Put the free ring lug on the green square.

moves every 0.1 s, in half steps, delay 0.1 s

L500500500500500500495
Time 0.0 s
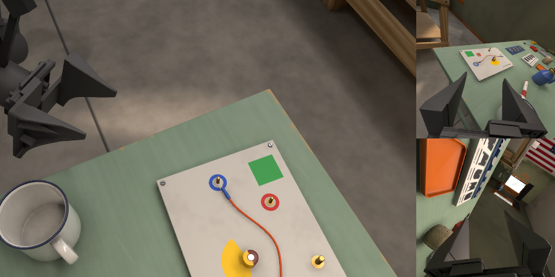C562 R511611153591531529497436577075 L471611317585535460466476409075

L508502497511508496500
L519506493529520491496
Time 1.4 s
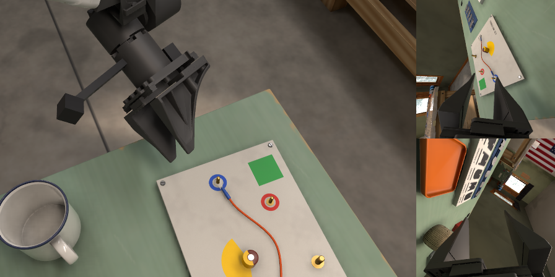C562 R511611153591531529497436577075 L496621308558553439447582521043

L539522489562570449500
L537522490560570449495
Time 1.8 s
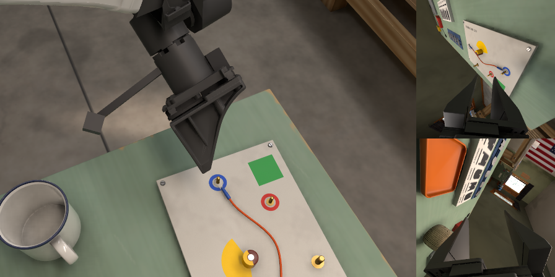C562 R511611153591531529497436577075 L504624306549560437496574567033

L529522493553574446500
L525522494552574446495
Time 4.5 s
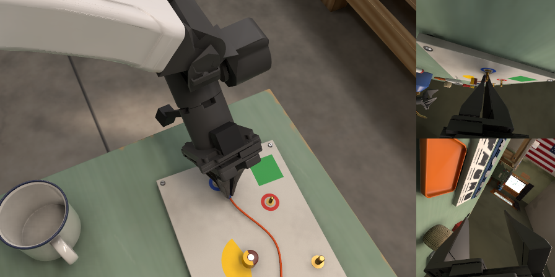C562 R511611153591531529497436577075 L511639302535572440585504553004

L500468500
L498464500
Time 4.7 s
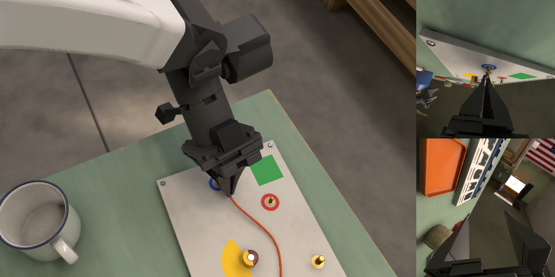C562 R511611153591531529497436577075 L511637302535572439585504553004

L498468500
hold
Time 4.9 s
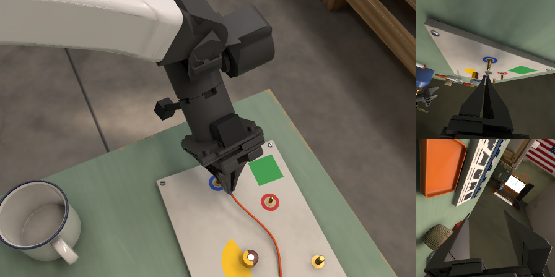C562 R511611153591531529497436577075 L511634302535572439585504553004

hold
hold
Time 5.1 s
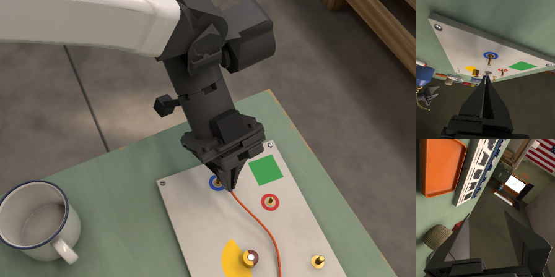C562 R511611153591531529497436577075 L511632302535572439585504553004

L514492508502506498500
L531488515501514496500
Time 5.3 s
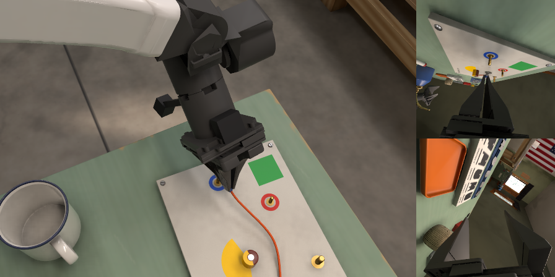C562 R511611153591531529497436577075 L511632302535572439585504553004

L548494518501522496500
L554500519501524496500
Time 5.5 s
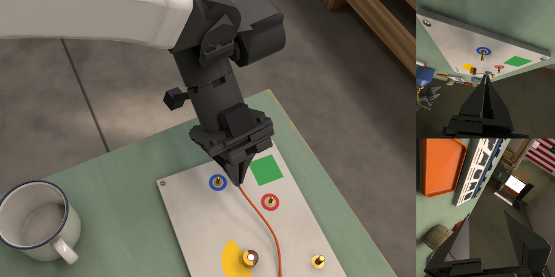C562 R511611153591531529497436577075 L515631304533571438587502549004

L560504518501524496500
L558510516501524494500
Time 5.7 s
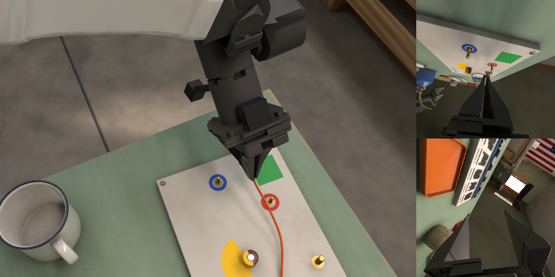C562 R511611153591531529497436577075 L520631306529571436591500542004

L541520515501524494500
L521530515501522496500
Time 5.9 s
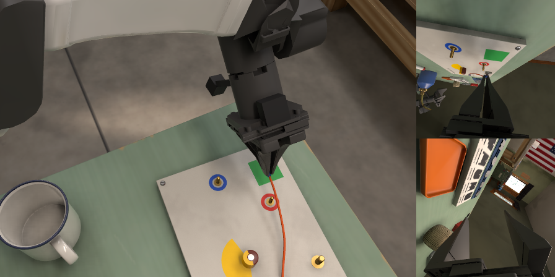C562 R511611153591531529497436577075 L525632307526571435594498535004

L506536509
L499536506500506498500
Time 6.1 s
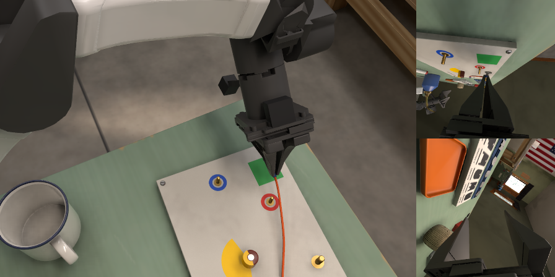C562 R511611153591531529497436577075 L526634308522571433596497529004

L499530504
L501524504
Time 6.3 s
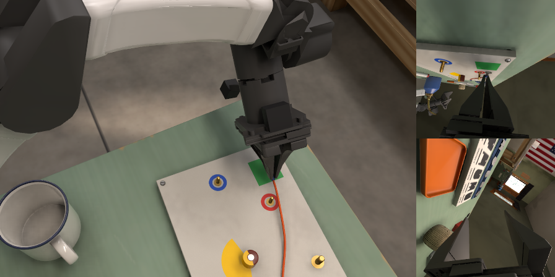C562 R511611153591531529497436577075 L526637309521571433596497528004

hold
hold
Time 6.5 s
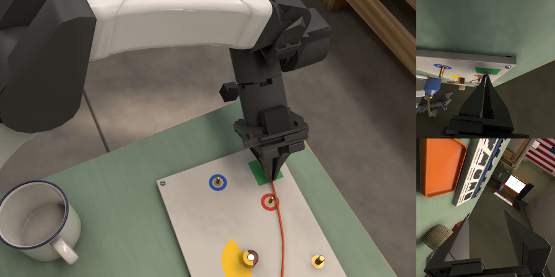C562 R511611153591531529497436577075 L526639309521571433596497528004

hold
L502504502502502498514
hold
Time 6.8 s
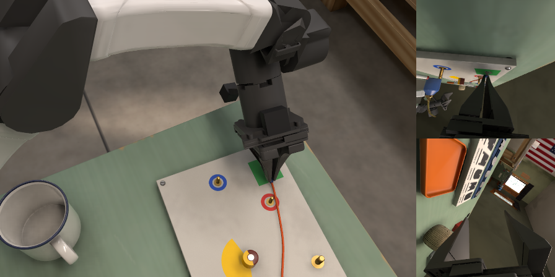C562 R511611153591531529497436577075 L526639309521571433596497528004

hold
L497506505502500502500
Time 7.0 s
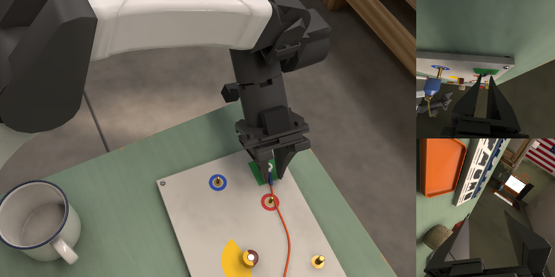C562 R511611153591531529497436577075 L527639308522570432596496527018

L497502505
L499492504
L499478506502500502522
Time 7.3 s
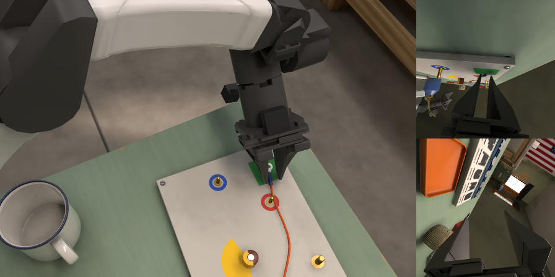C562 R511611153591531529497436577075 L527639308522570432596496527018

L492458510506498499500
L484442513508494497540
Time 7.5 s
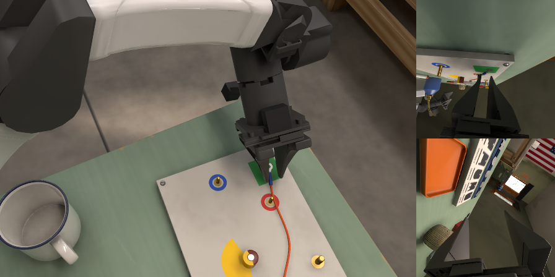C562 R511611153591531529497436577075 L527637309522570432596496527023

L476426516511490494535
L473420517511490494500
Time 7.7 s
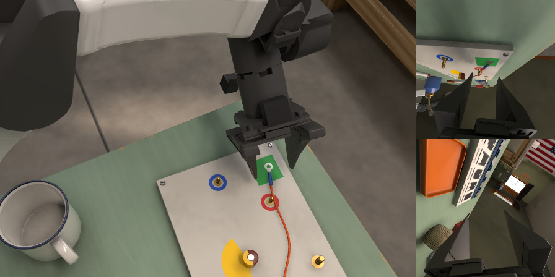C562 R511611153591531529497436577075 L526633310524571434596494528062

L474430517511490494500
L478448514508492497500
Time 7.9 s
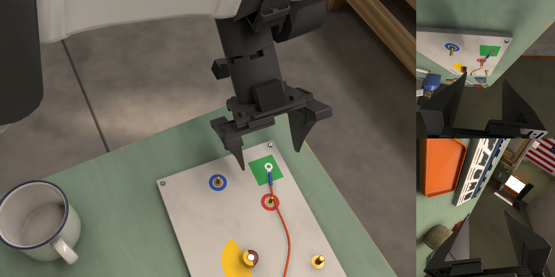C562 R511611153591531529497436577075 L523625311528573438595491531075

L485470509506494499500
L491486506
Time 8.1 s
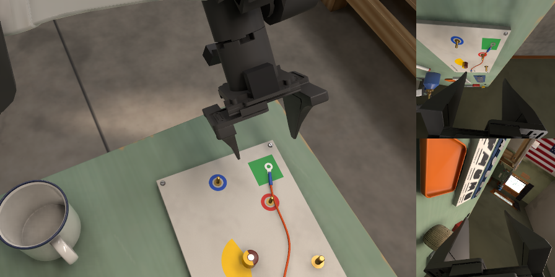C562 R511611153591531529497436577075 L522620312531574440593488534075

hold
hold
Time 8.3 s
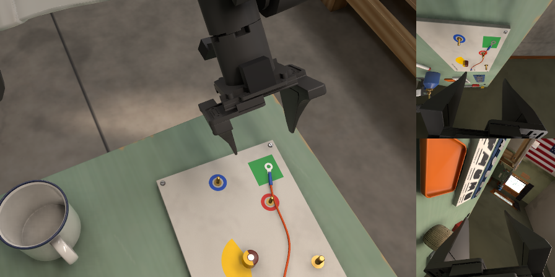C562 R511611153591531529497436577075 L521618313531575441593488534075

hold
hold
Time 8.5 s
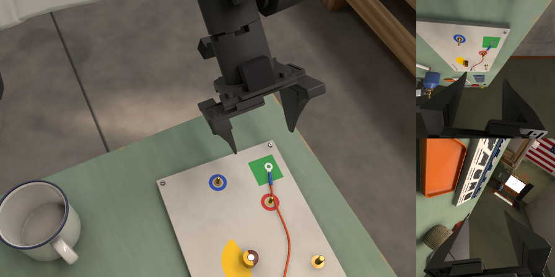C562 R511611153591531529497436577075 L521618313531575441593488534075

hold
hold
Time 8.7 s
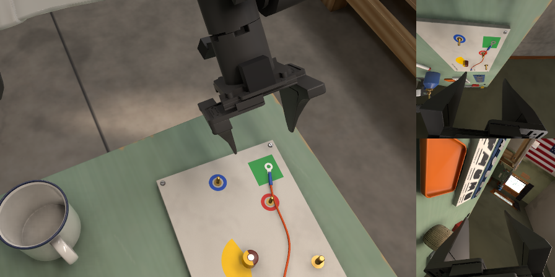C562 R511611153591531529497436577075 L521618313531575441593488534075

hold
hold
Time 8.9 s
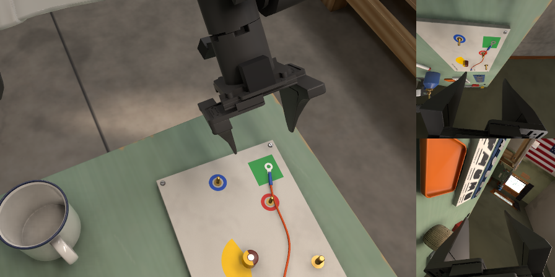C562 R511611153591531529497436577075 L521618313531575441593488534075

hold
hold
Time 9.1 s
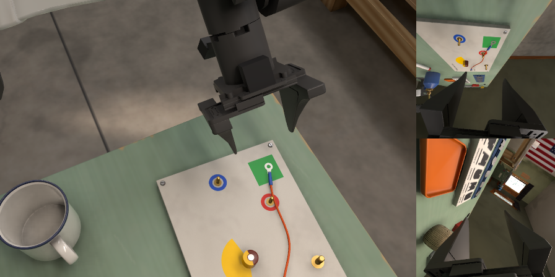C562 R511611153591531529497436577075 L521618313531575441593488534075

done
